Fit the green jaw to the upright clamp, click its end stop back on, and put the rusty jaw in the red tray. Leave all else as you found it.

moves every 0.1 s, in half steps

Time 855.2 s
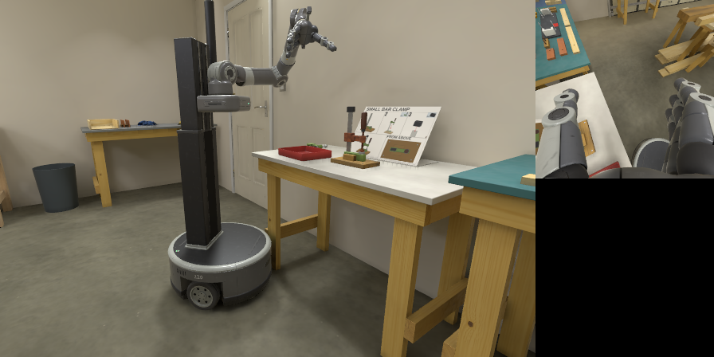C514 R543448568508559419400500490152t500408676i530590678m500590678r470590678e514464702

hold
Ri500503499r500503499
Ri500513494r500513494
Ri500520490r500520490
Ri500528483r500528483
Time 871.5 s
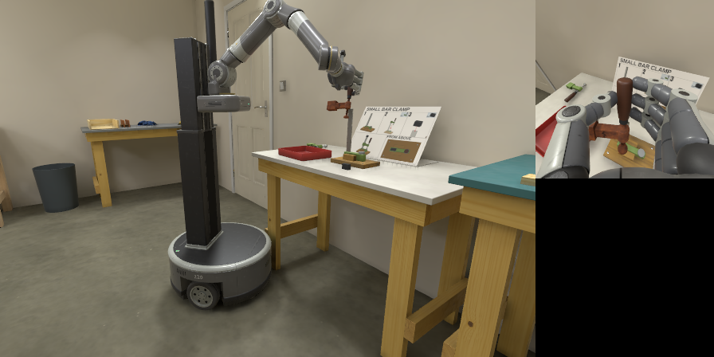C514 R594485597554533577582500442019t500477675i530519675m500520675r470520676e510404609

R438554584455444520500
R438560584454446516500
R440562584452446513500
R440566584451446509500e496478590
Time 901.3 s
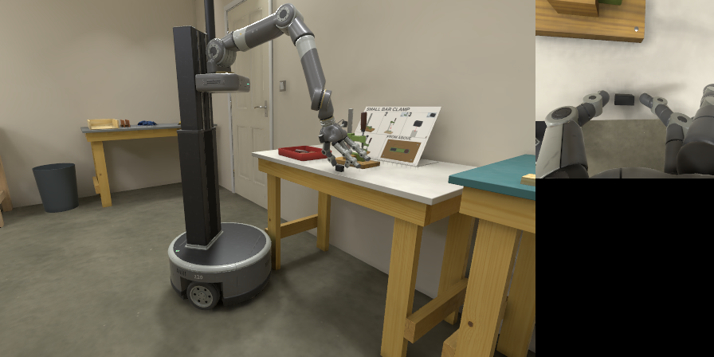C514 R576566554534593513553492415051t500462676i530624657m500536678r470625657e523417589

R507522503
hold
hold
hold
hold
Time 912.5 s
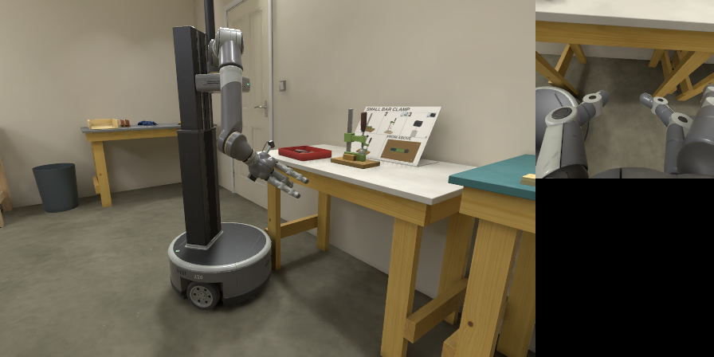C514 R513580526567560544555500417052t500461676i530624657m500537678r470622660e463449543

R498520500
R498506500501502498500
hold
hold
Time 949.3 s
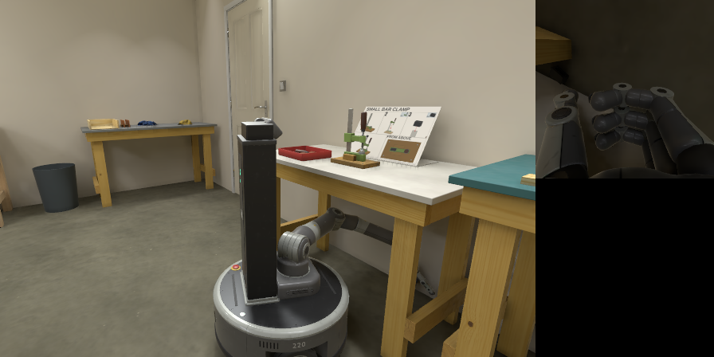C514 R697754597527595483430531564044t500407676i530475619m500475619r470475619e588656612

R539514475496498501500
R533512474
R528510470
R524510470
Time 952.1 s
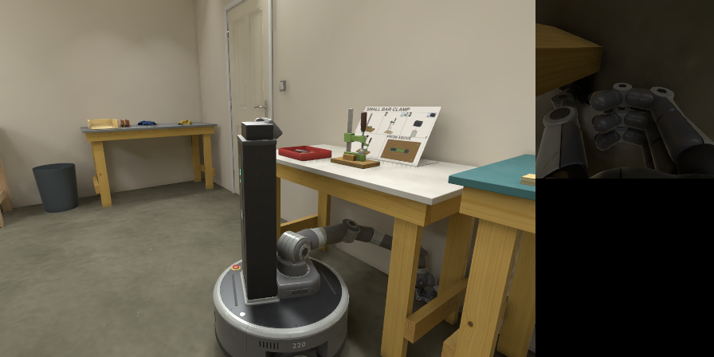C514 R712763582526595480429532562046t500406675i530475619m500475619r470475619e602665597

R488506512
R487506514
R487506518
R489506514
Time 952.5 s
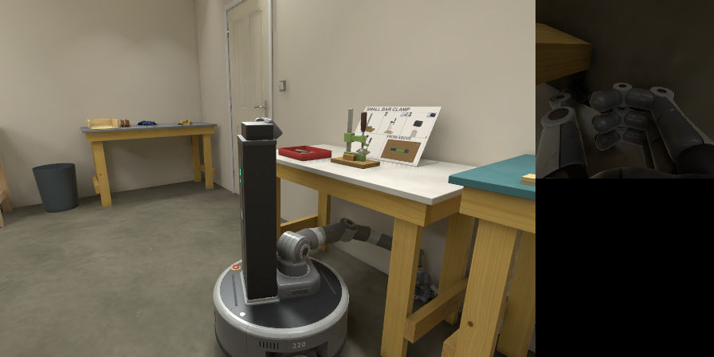C514 R710764585526594480429533562048t500403674i530475619m500475619r470475619e599665600

hold
hold
hold
R495504505
R485506514
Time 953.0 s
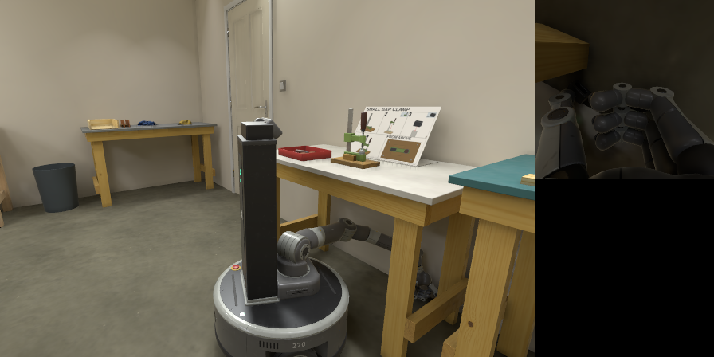C514 R709764586526594480429533562048t500403674i530475619m500475619r470475619e598665601

R478508520
R475510524
R473512524
R471512523
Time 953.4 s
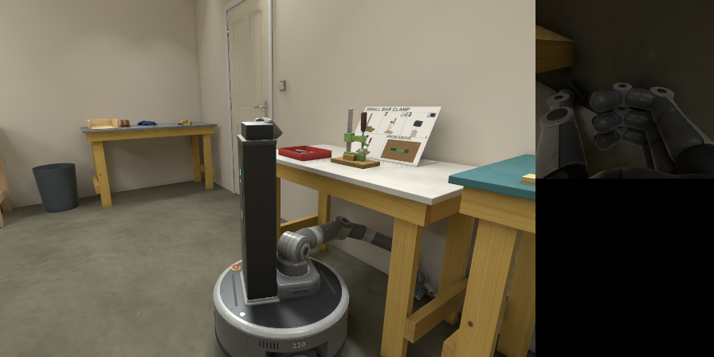C514 R705765590527594479429534562050t500401672i530475619m500475619r470475619e594664606

R470512521
R468514519
R467514516
R465514514
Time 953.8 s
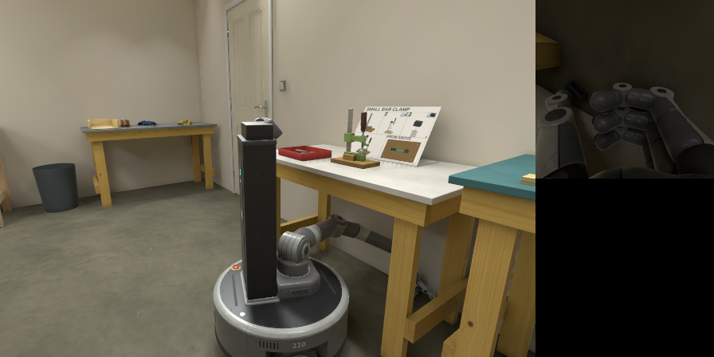C514 R698766594528594479430535562053t500399671i530475619m500475619r470475619e588663611

R462514509
R460514507
R461516503
R460516499
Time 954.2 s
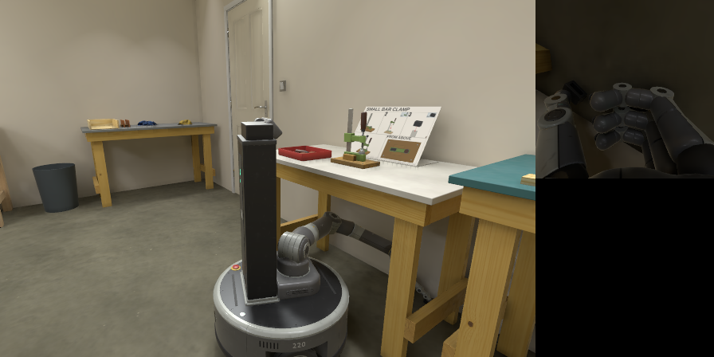C514 R691766596529593479430536561054t500398671i530475619m500475619r470475619e581661616

R458516496
R460516497
R460516497
R458516496
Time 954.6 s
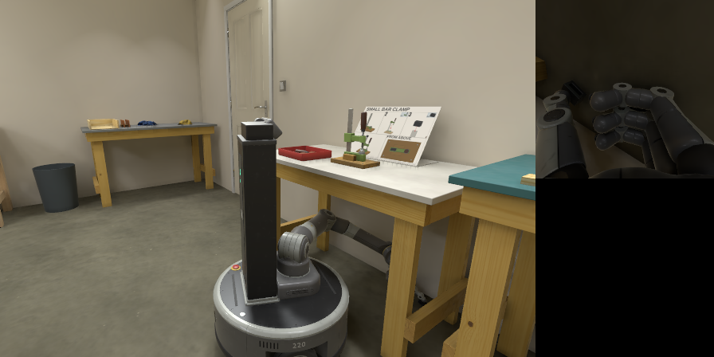C514 R684767595529593479430536561055t500397670i530475619m500475619r470475619e575659621

R458518496
R458518494
R458516496
R456516496504502509500
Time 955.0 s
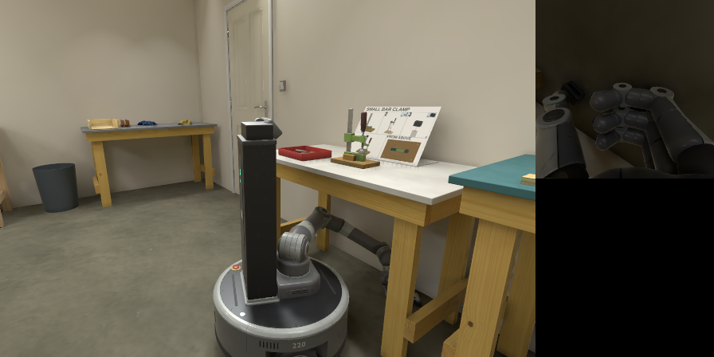C514 R676767595529593478430536561055t500396669i530475619m500475619r470475619e569657624

R458518494
R458518494
R456516496
R456518496
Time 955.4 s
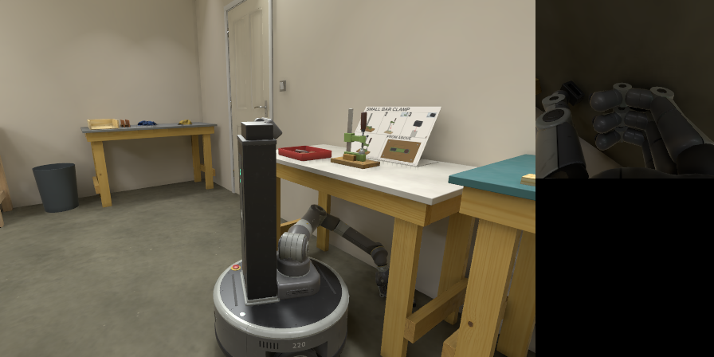C514 R668767594530593478429537560056t500395669i530475619m500475619r470475619e563655627

R460518497
R462518495
R472516497
R482516497
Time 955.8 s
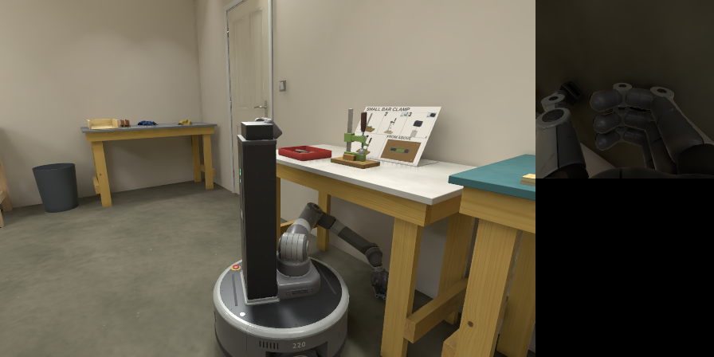C514 R662767593530593478430537560057t500395669i530475619m500475619r470475619e559653629

hold
hold
hold
R496500497
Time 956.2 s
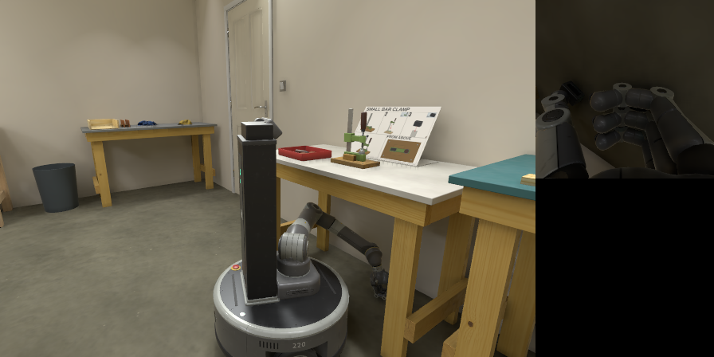C514 R661767593529593477429537560056t500395669i530475619m500475619r470475619e558653629

R501480494506500509500
R512462492509494508500
R520450489509486508500
R531440487509470506500
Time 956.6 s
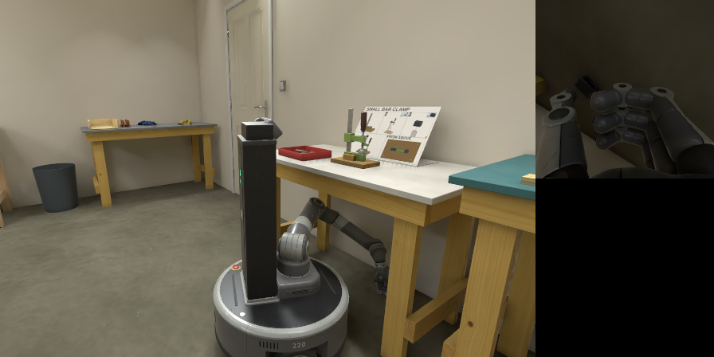C514 R663760592527595482425532558047t500405674i530475619m500475619r470475619e562645626

R542434483511454506500e547430466
R546434480511446506500
R546440482511444506500
R537452486509452506500
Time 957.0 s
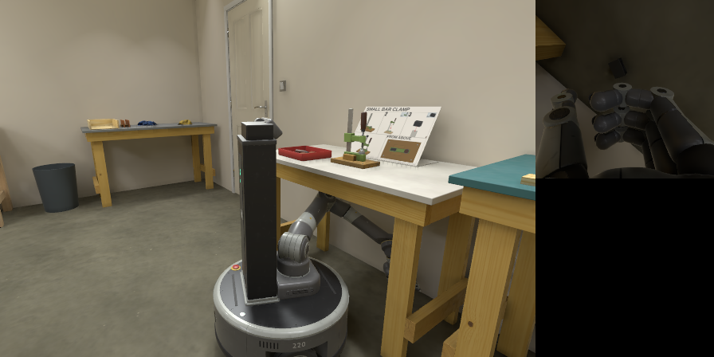C514 R674745588526597502406525523046t500406675i530475619m500475619r470475619e574630618

R528464489508464503500
R515482495506482501500
R505496497502496500500
R500502500
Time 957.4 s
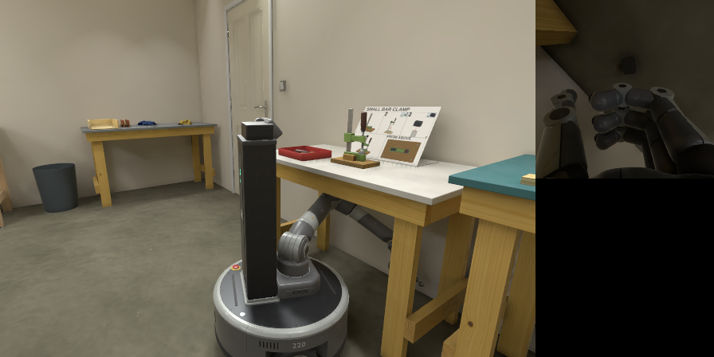C514 R676741587524597508403523512046t500406675i530475619m500475619r470475619e579626612

R500500500
R500500500500498500500t500506501i500512528m500514529r500512528
R498500500500486502500t500514501i500572563m500562559r500572563
R496500497499474504500i500647534r500647534
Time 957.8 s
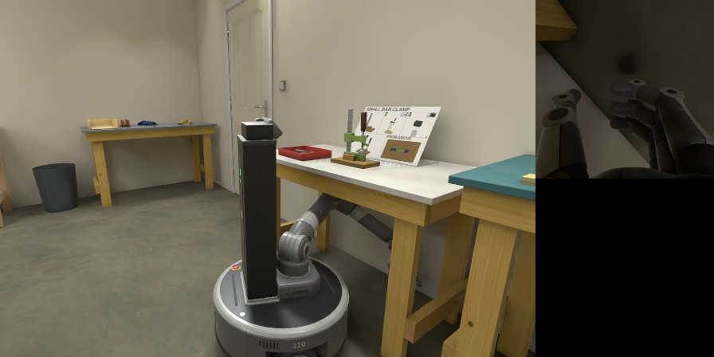C514 R676741587522597509403522505064t500415676i530507669m500503664r470507669e580626612

R497500495501460508500t500509500i500637506r500637506
R494500497500450510500t500506500e528502479
R495498495501448508500t500505500i500528482
R495500495500446510500t500507499
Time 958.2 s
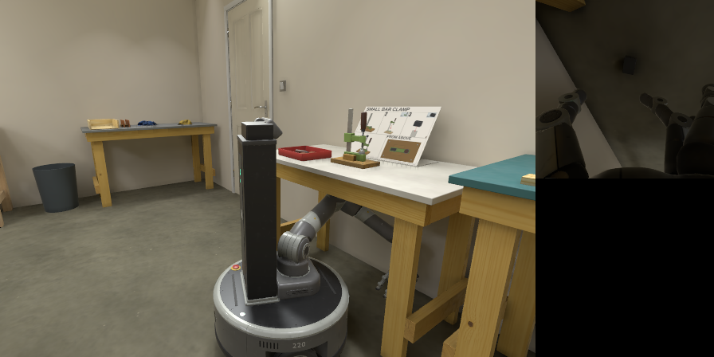C514 R674741586511598515406515468090t500422677i530624657m500536678r470623658e585626607

R494498497500446510500t500509499
R494500497500446510500t500511499
R494500497500446510500t500515500
R493500495500446510500t500518500
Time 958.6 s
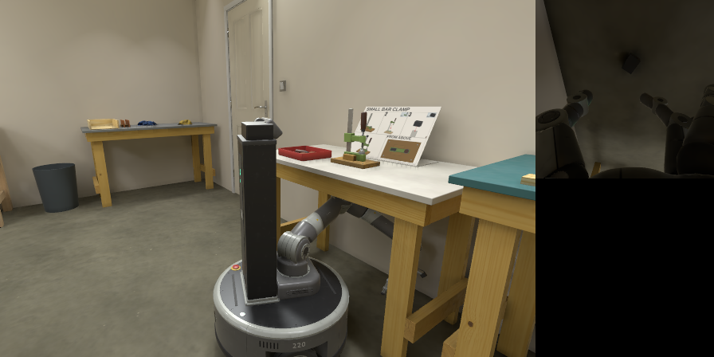C514 R673741586496599516427509432078t500435676i530625657m500536678r470624657e592627602

R495500495500446510500t500517500
R499502496498446510500t500514500
R505508495496446509500t500512500e523532488
R512514490497446508500t500512500e525542488
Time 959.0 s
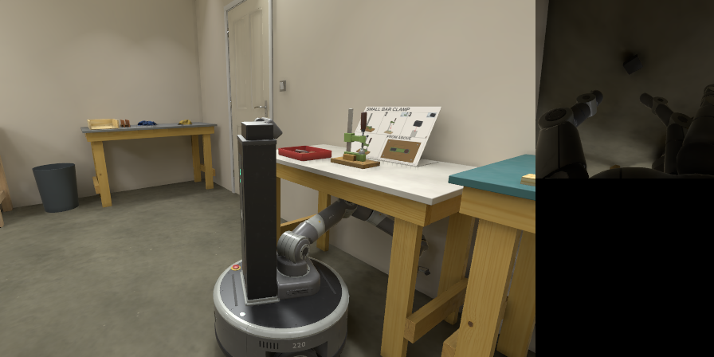C514 R673742584483598510461503408061t500452676i530625657m500536678r470624657e597631598

R521524487495446507500t500507500e528546483
R527528485493446505500t500506499i500497502m500489498r500498502e530548479
R531530485493448505500t500503500i500499500m500501500r500501500e528554479
R529530485493452503500t500505499i500499500m500494499r500499501
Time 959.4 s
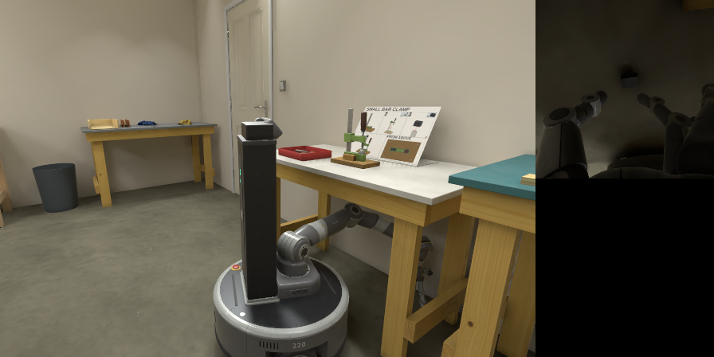C514 R679748581477597497501497400051t500458676i530623658m500532677r470625657e603642594

R523524488495462503500t500503500i500502498m500505501r500501499
R516516493498474502500i500501500
R509508496498488500500r500504497
Ri500501500
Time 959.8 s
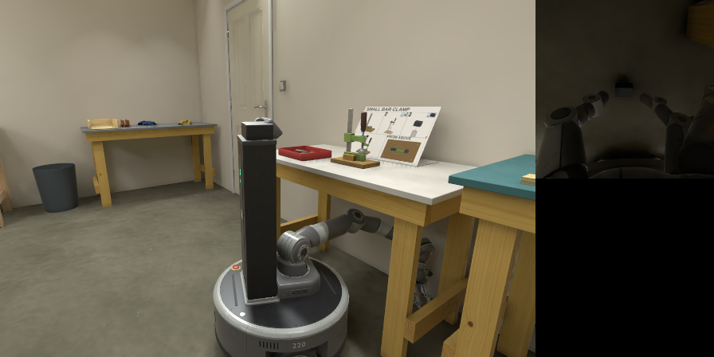C514 R682751579477597491518495402051t500461676i530625657m500536678r470624658e606649591

Rr500502498
hold
R500500500
R498510500
R496520499502500500500
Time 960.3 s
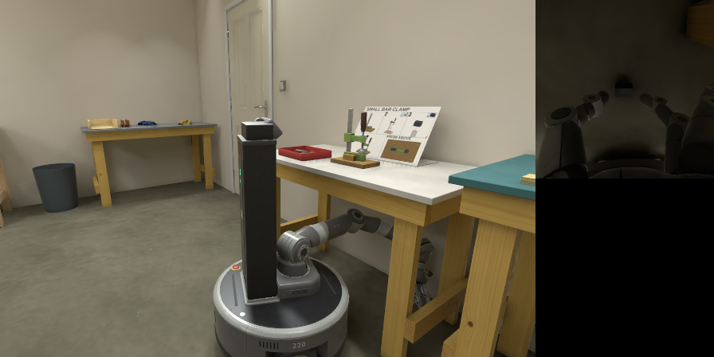C514 R682752579477597491518495402052t500461676i530624657m500536678r470625657e606649592

R494526499504500501500
R496524497
R494524497502500500500
R494522497
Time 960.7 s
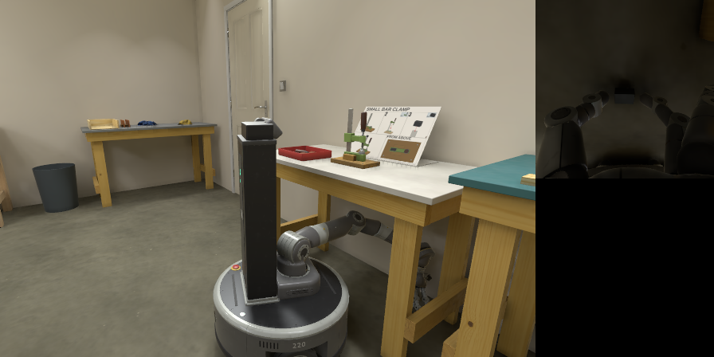C514 R681757579477597493518497402052t500461676i530624657m500536678r470625657e606652591

R498512498502500498500
R498506500
hold
hold
R500504500t500503501m500496500
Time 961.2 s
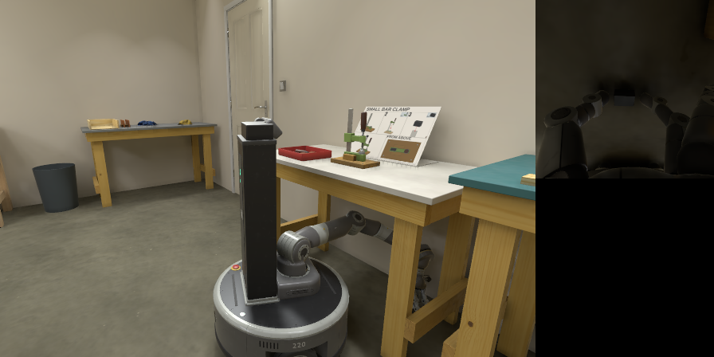C514 R680759579477597494518499402051t500461675i530624657m500536678r470625657e606652591

R500502500t500504501m500495500
Rm500495500
Rt500505500m500495500
Rt500506500m500495500
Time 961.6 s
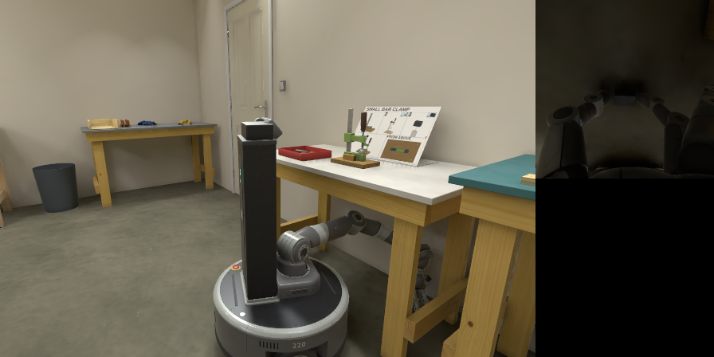C514 R680759579477597495518499402045t500463676i530624657m500531678r470625657e606651591

Rm500495500
Rt500506500m500495500
Rt500507499m500495500
Rm500495500
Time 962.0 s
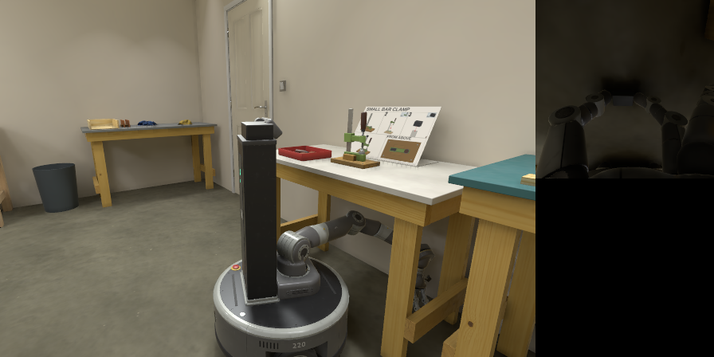C514 R680759579477597495518499402037t500465677i530624657m500525678r470625657e606651591

Rt500507499m500495500
Rt500502499m500498499
Rt500505499i500499501m500494498r500498502
Rt500509498i500496504m500490496r500493506
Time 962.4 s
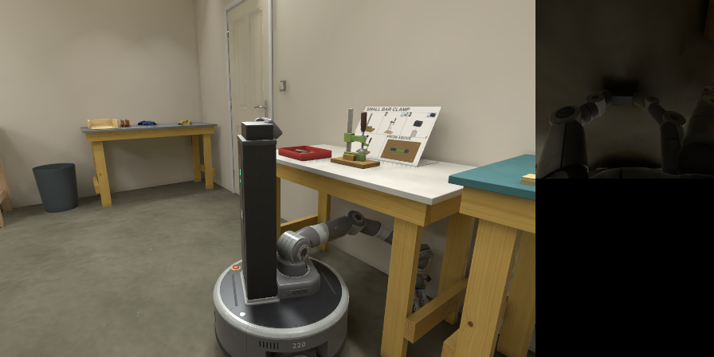C514 R680759579477597495518499402033t500466676i530624658m500522678r470624657e606651591

R498504498t500514496i500492506m500483494
Rt500516496i500491507m500481493r500493506
Rt500516495i500492506r500492506
R498502498t500515496i500492506r500492506
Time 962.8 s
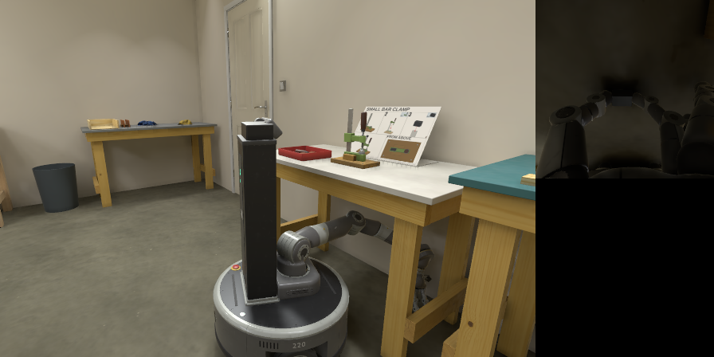C514 R680759579477597495518499402030t500467676i530614666m500521677r470615665e606651591

R498492498i500492505r500492506
R496480499i500492505r500492505
R489470502t500510497i500492505m500487495
R479468504t500506499i500492505m500492498r500497502
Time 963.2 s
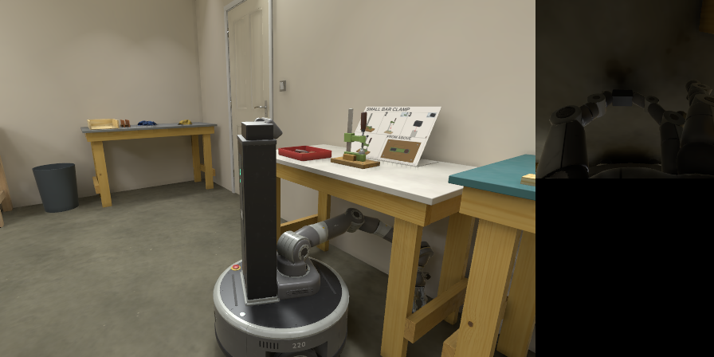C514 R678754579477597494518498402030t500468676i530604672m500522678r470605671e605648593

R462470505i500492504r500496502
R450478507i500496502m500491497r500495502
R450484505t500507498i500497501m500490496r500497501
R460488505t500509498i500497501m500487496r500496502
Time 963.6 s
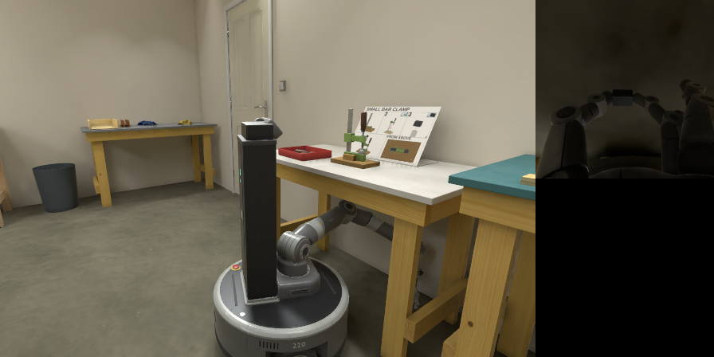C514 R668750580478597494518498402031t500468676i530598675m500522678r470601673e597640601

R477494502t500507498m500490496r500494503
R494498501i500497501m500491497
R500500500
R500500500500500502500r500498501
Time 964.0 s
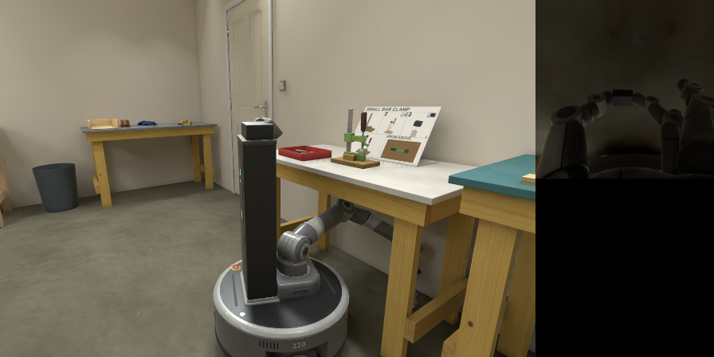C514 R667749580477597494518498402031t500468676i530594676m500523678r470596676e595639603

hold
Rt500507501i500506497m500496501r500508496
Rt500508500i500509496m500492497
Rt500507500i500509496r500509495
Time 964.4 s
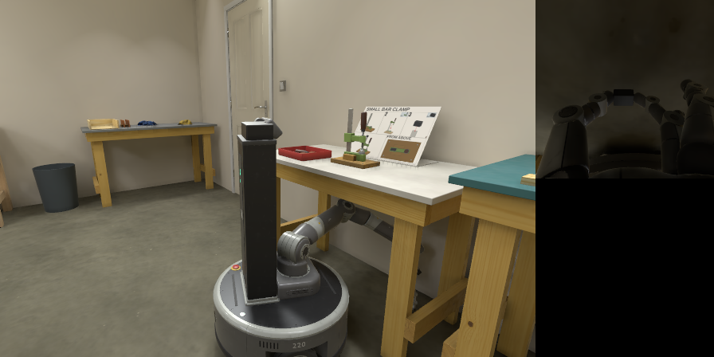C514 R667749580477597494518498402031t500470677i530601673m500524679r470602673e596639602

Rt500506500i500508495m500489496r500508495
Ri500508495r500508495
Ri500508495m500490497r500508495
Ri500508495r500508495
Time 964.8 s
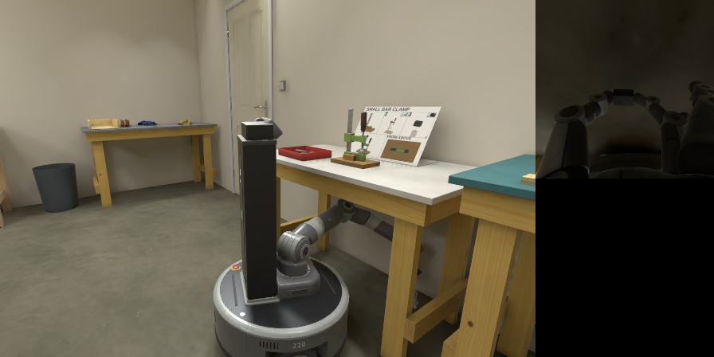C514 R667749580477597494518498402031t500469678i530610668m500524678r470611667e596639602

Ri500508494r500508494
hold
hold
B498500500
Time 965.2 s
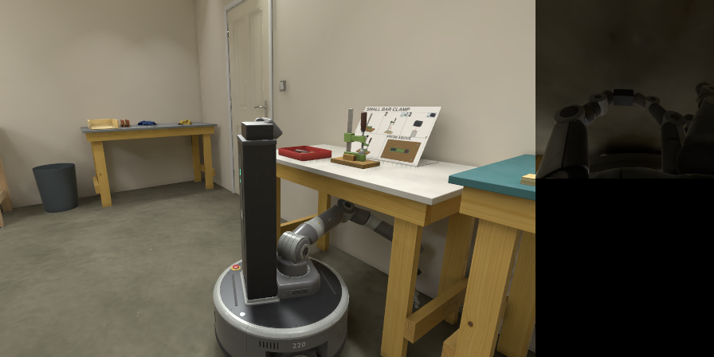C514 R667749580477597494518498402031t500469678i530616663m500524678r470618663e596639602

B492500500
B484500500
B475500500
B466500499
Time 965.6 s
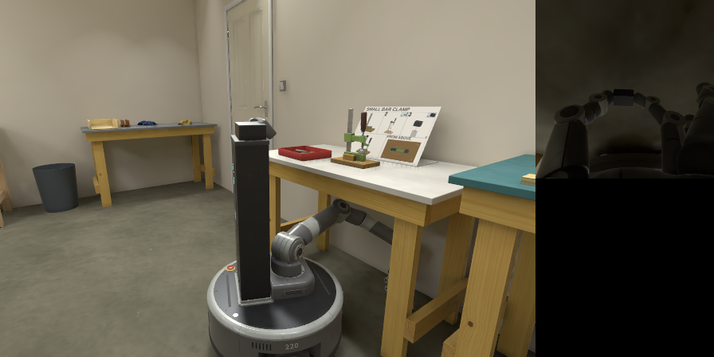C514 R658749579477597494518498402031t500469678i530617663m500524678r470618662e589639601

B458500499
B452500500
B446500500
B440500500
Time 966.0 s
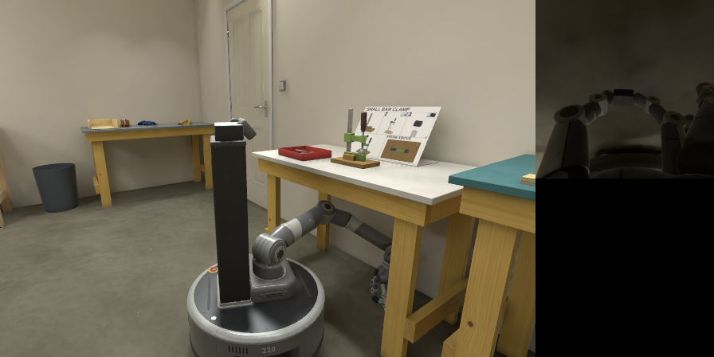C514 R640749575477597494518498402031t500469678i530617663m500524678r470618662e569639597

B436500500
B433500500
B432500499
B431500499
